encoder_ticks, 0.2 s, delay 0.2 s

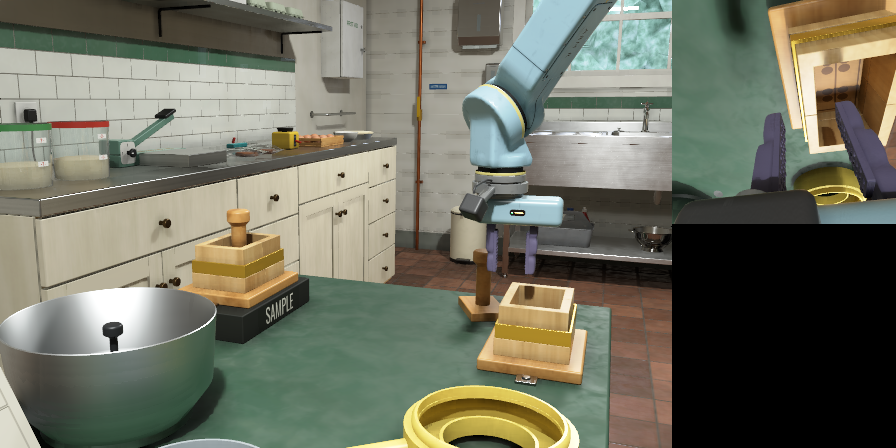R joints -27 29 -40 121 17 47 43, 475 -29 113, -1 0 -100, -100 -6 1, 35. Torso joints 461. Camera 337 821 320, 39 -90 -18, -92 -40 0
1741,2380,1595,3422,2238,2580,2532,35,461

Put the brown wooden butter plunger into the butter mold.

1872,2415,1617,3296,2172,2674,2397,46,461
